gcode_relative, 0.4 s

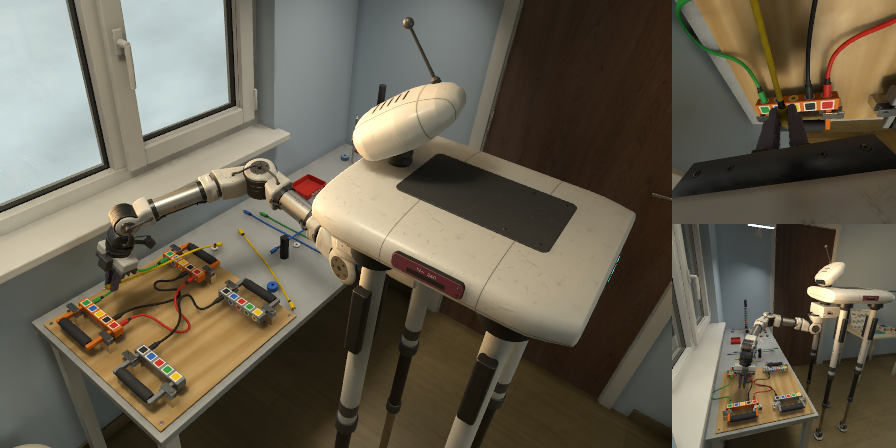R 809 318 134, 19 23 -95, -98 2 -19, 12. Base. Camera -239 837 1155, 44 -67 -60, -80 -59 7

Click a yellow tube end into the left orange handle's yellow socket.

G91 G1 X0.4 Y1.0 Z-38.9 A-10.8 B-0.8 C-2.2 S0.2
